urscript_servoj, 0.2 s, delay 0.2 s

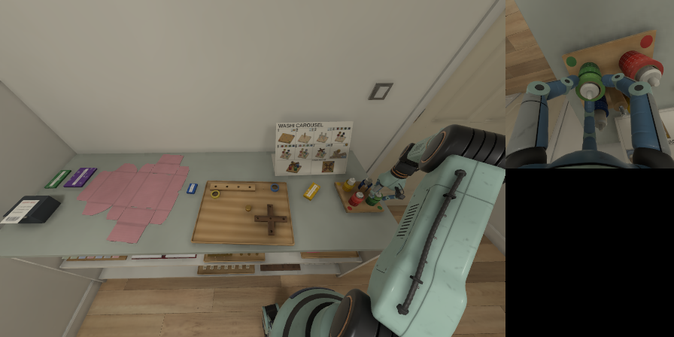R joints 47 52 76 4 49 -88, 411 -447 95, 0 0 -100, 78 63 0, 39, tips 0 -26 146, 24 14 146, -25 14 146. Torso joints 315. Base. Head -8 48. Camera 47 199 766, 67 -9 -74, -13 -99 0
servoj([0.8150, 0.9116, 1.3216, 0.0760, 0.8596, -1.5407])
rq_move(184)
set_thumb([0.000, -0.026, 0.146])
set_index([0.024, 0.014, 0.146])
set_middle([-0.025, 0.014, 0.146])
set_torso([0.315])
set_base([0.000, 0.000, 0.0000])
set_head([-0.1325, 0.8315])

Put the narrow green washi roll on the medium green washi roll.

servoj([0.8134, 0.9181, 1.3283, 0.0701, 0.8407, -1.5359])
rq_move(211)
set_thumb([0.000, -0.014, 0.142])
set_index([0.008, 0.004, 0.139])
set_middle([-0.009, 0.004, 0.139])
set_base([0.000, 0.000, -0.0001])
